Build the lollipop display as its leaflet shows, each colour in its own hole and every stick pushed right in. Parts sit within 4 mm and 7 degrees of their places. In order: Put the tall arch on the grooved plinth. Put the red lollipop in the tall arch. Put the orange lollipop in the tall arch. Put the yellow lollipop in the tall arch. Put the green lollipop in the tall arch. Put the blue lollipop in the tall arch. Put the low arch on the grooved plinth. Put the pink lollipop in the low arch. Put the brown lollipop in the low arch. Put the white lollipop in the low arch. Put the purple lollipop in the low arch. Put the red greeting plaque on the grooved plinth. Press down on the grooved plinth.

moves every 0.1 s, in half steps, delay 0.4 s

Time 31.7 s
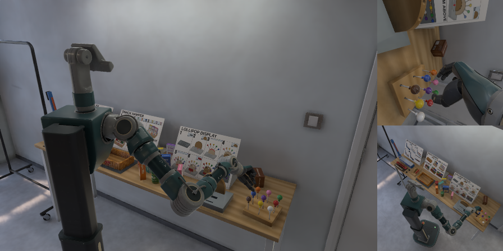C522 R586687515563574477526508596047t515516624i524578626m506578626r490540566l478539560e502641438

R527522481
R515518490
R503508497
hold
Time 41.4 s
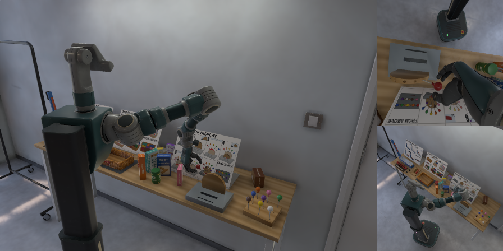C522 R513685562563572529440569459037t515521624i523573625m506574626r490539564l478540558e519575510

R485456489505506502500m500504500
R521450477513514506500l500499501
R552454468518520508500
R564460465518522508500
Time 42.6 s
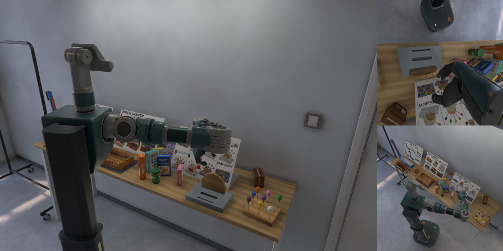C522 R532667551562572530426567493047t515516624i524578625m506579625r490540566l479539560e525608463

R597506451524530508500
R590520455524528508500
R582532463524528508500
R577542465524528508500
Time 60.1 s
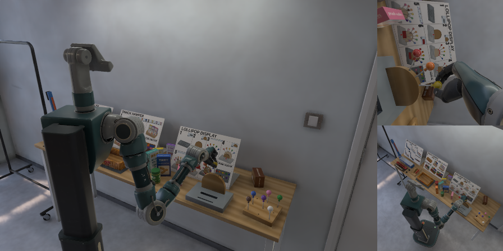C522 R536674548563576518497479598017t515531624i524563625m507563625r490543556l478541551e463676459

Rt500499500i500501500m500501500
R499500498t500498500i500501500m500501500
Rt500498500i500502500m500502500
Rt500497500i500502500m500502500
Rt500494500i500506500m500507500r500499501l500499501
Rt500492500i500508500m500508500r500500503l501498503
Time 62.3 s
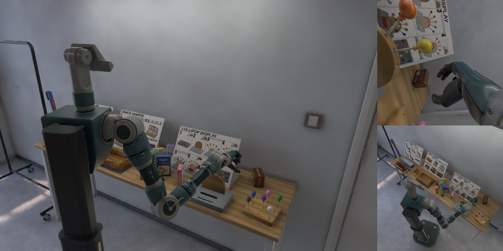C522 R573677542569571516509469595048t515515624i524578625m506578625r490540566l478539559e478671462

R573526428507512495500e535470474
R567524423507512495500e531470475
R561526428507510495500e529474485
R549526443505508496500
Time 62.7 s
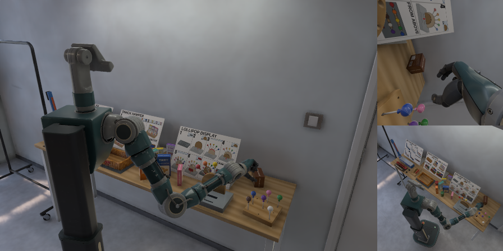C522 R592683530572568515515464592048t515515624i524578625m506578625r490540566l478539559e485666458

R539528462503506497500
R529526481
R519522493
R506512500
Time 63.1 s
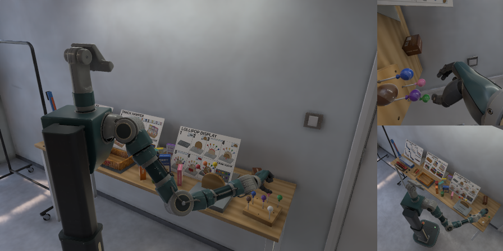C522 R607690514575565513521458588048t515515624i524578625m506578625r490540566l478539559e491661454

hold
hold
hold
hold
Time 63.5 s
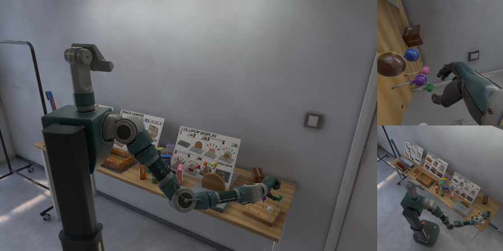C522 R611694513576564512521458588048t515515624i524578625m506578625r490540566l478539559e493661460

hold
R497496499
hold
R496496500
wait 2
R505512502t500502500i500498500m500498500
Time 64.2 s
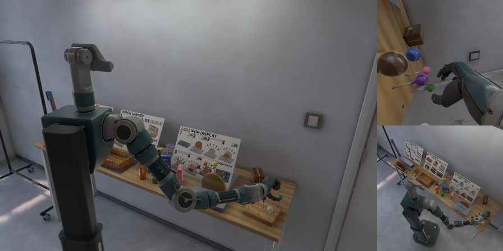C522 R611694513576564512521458588048t515515624i524578625m506578625r490540566l478539559e493661460

R514528503498502501500t500507500i500493500m500492500
R515530505t500512500i500488500m500488500
R512522504497500499500t500511500i500488500m500488500
R505510502t500510500i500489500
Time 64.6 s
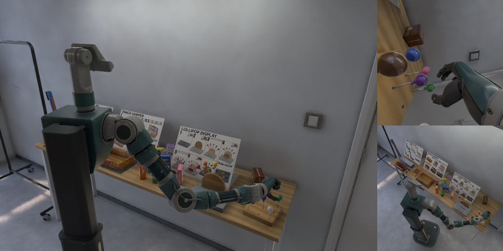C522 R611695513576564512521458588047t515515624i524578625m506578625r490540566l478539559e493661461

R498500501500500500500t500507500i500494500m500494500
Rt500503500m500499500
Rt501503499i499498499m500496498r500500499
R497498499t501510497i499495498m500493497r500500497l501500498
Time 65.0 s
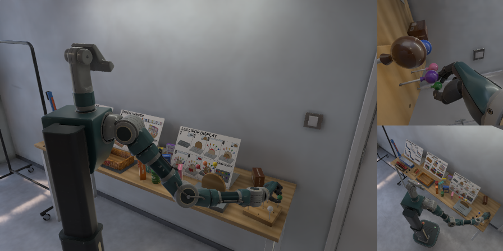C522 R614700514576564511522459589020t515528624i524563626m506565626r490540566l478539559e496660468

Rt502515495i498493497m500491496
Rr500500497l501501497
Rt501516495i499492498m500491497r500500497
R497492499r500500497l501500498
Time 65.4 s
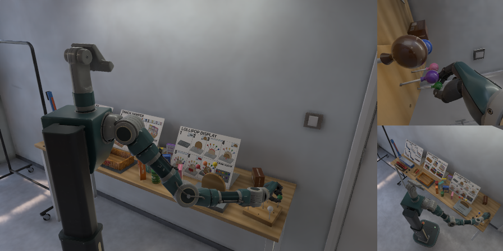C522 R614700514576564511522459589017t515529624i524561625m506563625r490540564l479539558e496660468

R497472497r500500497l500500498
R496450495r500500497l500500498
R492424496503496501500
R489406500506492504500m499491496r500501497l500501498
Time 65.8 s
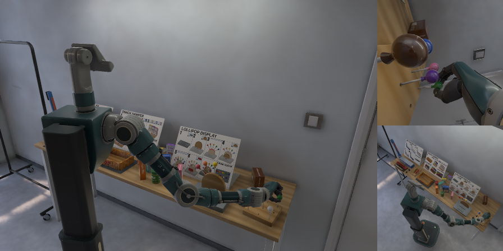C522 R614700514576564511522459589017t515530624i524560625m507563625r490540561l479540555e496660468

R481396505507490508500
R471398509508488510500e515460443
R451410516511486511500r499501499l500501498e504470447
R431428526511484511500
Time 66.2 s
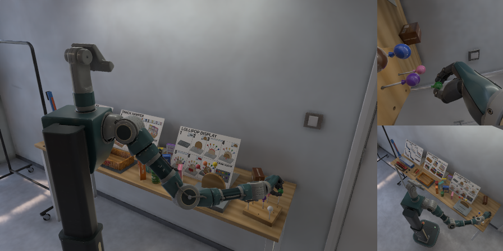C522 R613683514574566515519457588016t515530624i524560625m506563625r490541558l479541553e497657458

R414454532511484511500
R407472537511484513500r500501499
R403488538511486511500
R402496541510486509500
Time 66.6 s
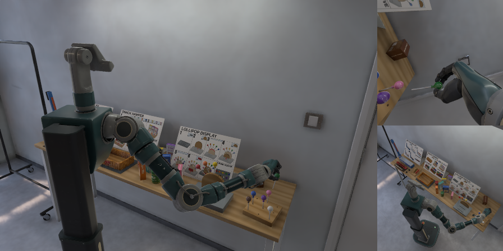C522 R603667518567569526515454587016t515530624i524560625m506563625r490542557l478542551e497651445

R400500542511486511500
R400498542511486511500
R400500542511484511500
R403500538511484511500
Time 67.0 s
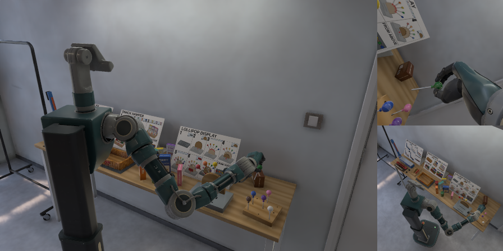C522 R580664527557572539509448585016t515530624i524560625m506563625r490543556l478542551e489654439

R415504534507488508500
R428510531504492505500
R451520523503496503500
R473526514
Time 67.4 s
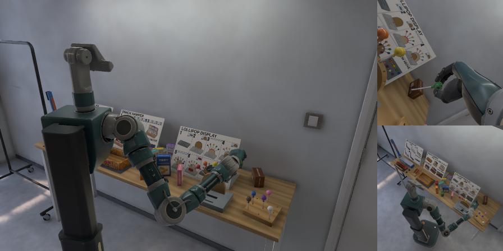C522 R559664536547573550504442581016t515530624i524560625m506563625r490543556l478542551e481659437

R488518507
hold
R496500501
hold
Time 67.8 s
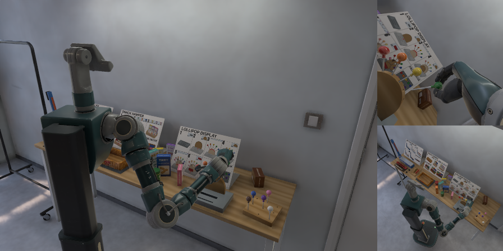C522 R550668540544573552503441581016t515530624i524560625m506563625r490543556l478542551e475662437

R498500501
R497506503496498501500
R494510507493496503500
R492512507t500515496i499493498r500501500
R491514505
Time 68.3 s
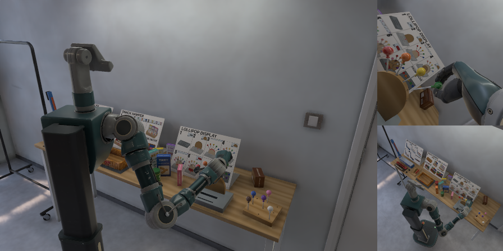C522 R550669540544573552503441580016t515530624i524560625m506563625r490543556l478542551e475662437

R491516505
R491518505501500502500
R493518503501500504500
R494518502502500506500
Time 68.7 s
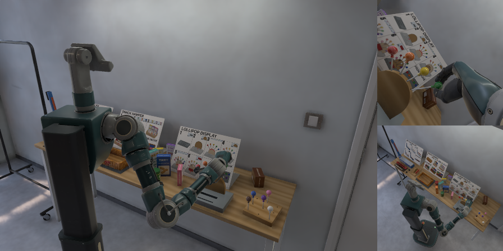C522 R548672542542575550503444582016t515530624i524560625m506563625r490543556l478542551e476662437

R496514501504500505500
R498510501503500503500
R498504501501500502500
R496504501
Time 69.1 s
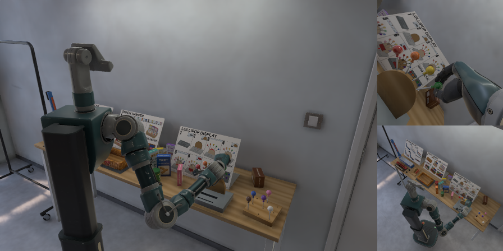C522 R547676542540576551505442582016t515530624i524560625m506563625r490543556l478542551e474663438

hold
hold
R498502501t501508498i499497499m500495498
R499500498t501500500i500499500m500499500
Rt500499500i500501500m500501500
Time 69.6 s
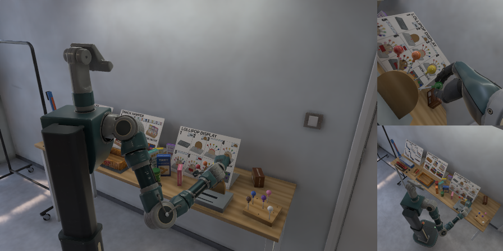C522 R547677542539576552505441581016t514530624i524560625m506563625r490543556l478542551e474663438

R498500501t500498500i500501500m500502500
Rt500498500i500502500m500502500
Rt500497500i500503500m500503500
Rt500492500i500511500m500508500r500498503l500499503
Rt500494500r500499503
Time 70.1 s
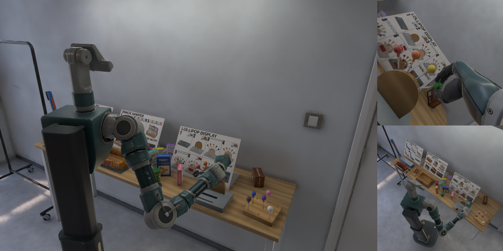C522 R548677542539576552505442581020t514528624i524562626m506565626r490543556l478542551e474663438

Rr500498506l501498506
Rt501499500i499503500l500499503
R496488495t501496500i499504500m500503500
R494468485t501494500i500505500m500505500r500500502l500500502
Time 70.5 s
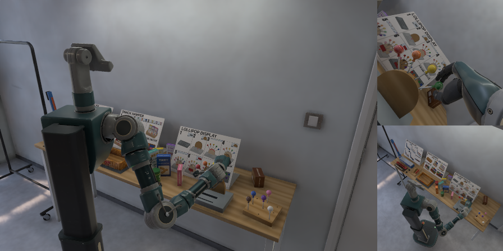C522 R548677542539576552505442581034t514522624i524571626m506572626r490542558l478541553e474663438

R507462472496498495500t500495500r500500502
R528470462489492489500r500500502
R550482456483486483500i500501500r500500502l501500502
R562492455480482480500
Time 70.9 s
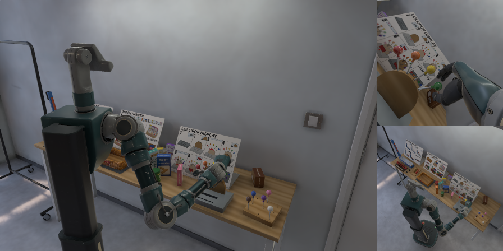C522 R547674541539576552505442581043t515518624i524576626m506576626r490541563l478540556e474662437

R565500456479482478500
R564508459479482478500r500499501
R557522464479482478500
R544536470479482478500
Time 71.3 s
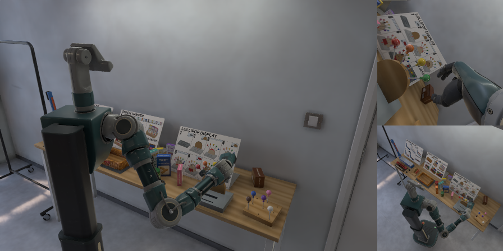C522 R557670531543577547491451587048t515515624i524578626m506578626r490541565l479540559e482655433

R536548476479484478500
R532558477479484478500
R530558482480484480500
R526554488484488485500
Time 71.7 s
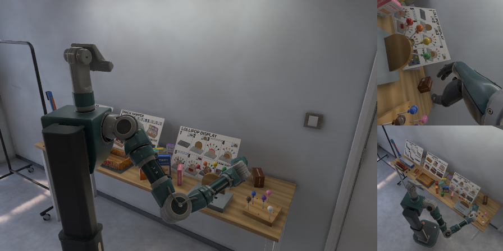C522 R571676522550576542470470591048t515515624i524578626m506578626r490540566l479540559e489651435

R521546494489492489500
R515540501e515502522
R510526503
hold
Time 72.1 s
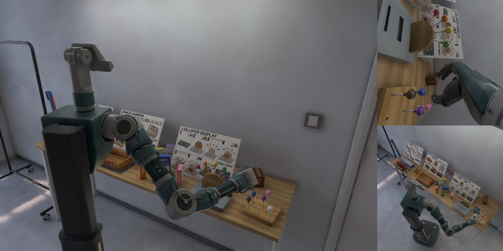C522 R577687519555574538458485590048t515515624i524578626m506578626r490540566l479540559e493651439

R498500501
hold
hold
R506516504t500506500i500494500m500494500
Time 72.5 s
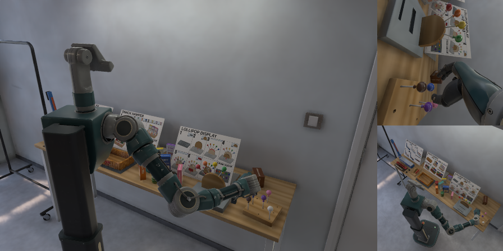C522 R580693519556574537456488589048t515515624i524578626m506578626r490540566l479540559e495652442

R512532510499500498500t500511500i500488500m500488500
R513534512t500512500i500487500m500487500
R510526509t500511500i500488500m500488500
R504514505t500508500i500494500m500494500
R500504500t500503500i500496499m500496499
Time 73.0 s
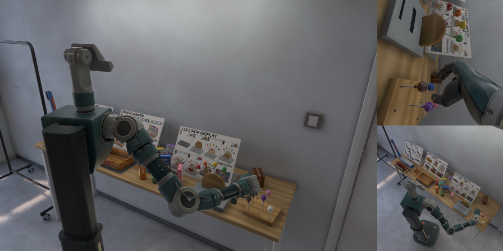C522 R581695520556574537457488589042t515518624i524575626m506575626r490540566l479540559e496653445

Rt501502499i499498499
Rt502509497i499495498m500494497r500500498l500500498
Rt502516495i499493498m500492497r500500497
Ri499493498m500492497r500500497l501500497
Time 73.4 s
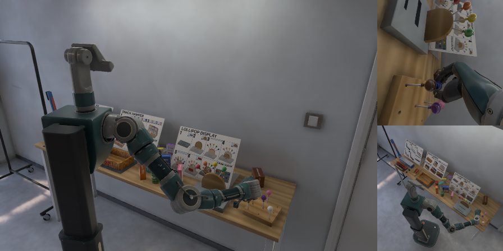C522 R584700521557573537456488589019t515529625i524562626m506564626r490540566l479540559e497653449

Rt502516495i499492498m500491497r500500497
Rr500500497l501501498
R498496501r500500497l500500498
R496478501r500500497l500500498
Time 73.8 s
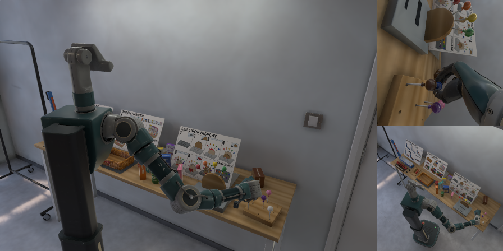C522 R584700521557573537456489589017t515530624i524561625m506563625r490540564l479540558e497654449

R497456503501500502500t501513496i498494498m499492497r500500497l500500498
R491448504505502509500t501510497i498495498m499493497r500501497l500501498
R485454506510502515500l500501498
R479462508514504525500t501511497l500501498
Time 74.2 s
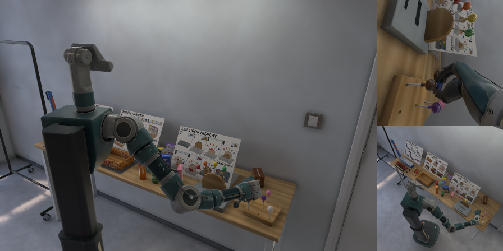C522 R583699521557573537456489589016t515530624i524561625m507562626r490540560l479540554e497653448

R478468510518506530500m500494498r500501499
R478474508518506530500
R476474509518506530500e503498501
R476474509518506532500t500511497i500495499r499501499
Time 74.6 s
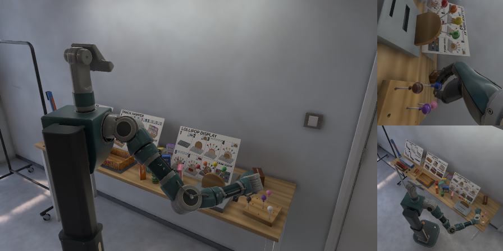C522 R581689523549577541460478589017t516529624i523561625m506562625r490540557l479541552e497651445

R476474509518506532500
R476476509518506530500
R476476509518506530500
R476476509518506532500
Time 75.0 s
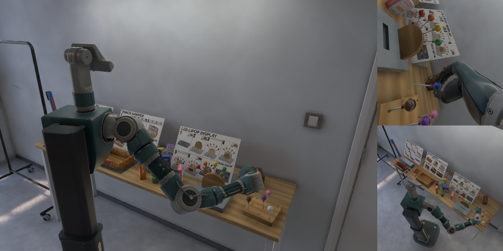C522 R576684525535580548470461587017t516529624i523561625m506562625r490541557l478541551e497651445

R476476509516506532500
R476482509516504530500
R474492512516504526500
R471504515510504515500
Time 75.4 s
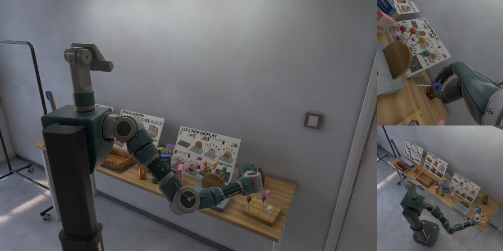C522 R571679527518580558485444582017t515529624i524561625m506562625r490542556l478541551e494653445

R471512515e487510499
R482508509
hold
R498500501
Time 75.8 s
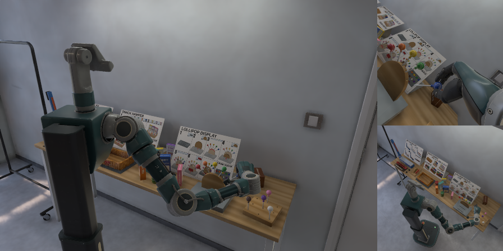C522 R565677529504575566501434575017t515529624i524561625m506562625r490542556l478541551e491657446

hold
hold
hold
R495500508497498499500
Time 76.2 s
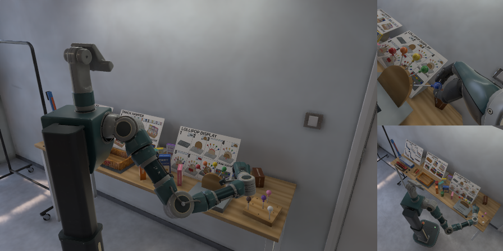C522 R562678531504575566502433575017t515529624i524560625m506562625r490542556l478541551e490657445

R494502517
R493502515497498499500
R492504507
R491506504
R487510505
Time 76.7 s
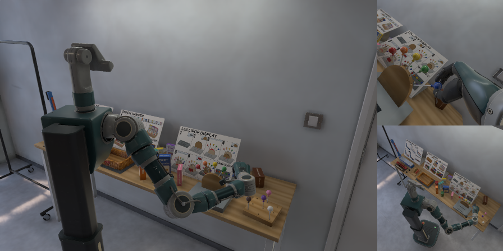C522 R562678532504575566501434575017t515529624i524560625m506562625r490542556l478541551e491657446

R486512507
R484512508
R486514507501500502500t499511497r500501499
R489514506504500505500
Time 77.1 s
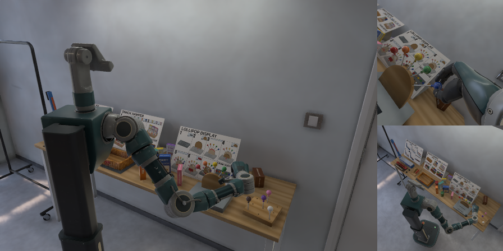C522 R561680534504576565501435576017t515529624i524560625m506562625r490542556l478541551e490658446

R491512504504500505500
R493508503502500506500
R496504501
R496502501500500500500t501513497i499495498m500493497
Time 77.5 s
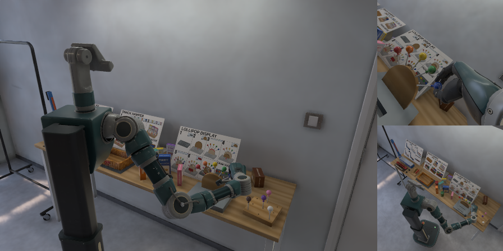C522 R558683536503575566501434575017t515529624i524560625m506562626r490542556l478541551e488660447

Rt501515496i499494498m500492497
Rt501516495i498493498m500491496
Rt501512497i499495499m500493498
R495500498t500504499i500498499m500498499
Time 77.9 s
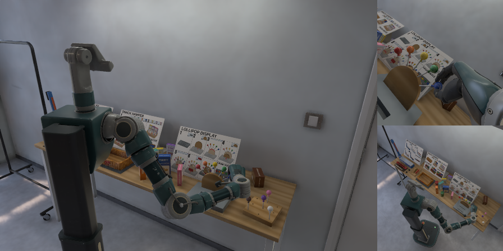C522 R557684536501574567504433574017t514529624i524560625m506562626r490543556l478541551e488660448

Rt500499500i501500500m500501500
Rt500498500i500501500m500501500
R497500499t500498500i500502500m500502500
Rt500498500i500503500m500502500
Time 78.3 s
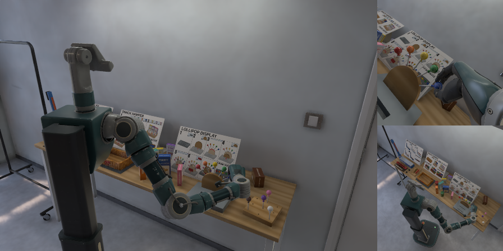C522 R557684536501574567503433574017t514529624i524560625m506562626r490543556l478541551e487660448

Rt501495500i500508500m500507500r500499501l500499501
Rt501493500i500511500m500509500r500497503l501498503
Rt501495500r500498506l500498505
Ri499505500r500499504
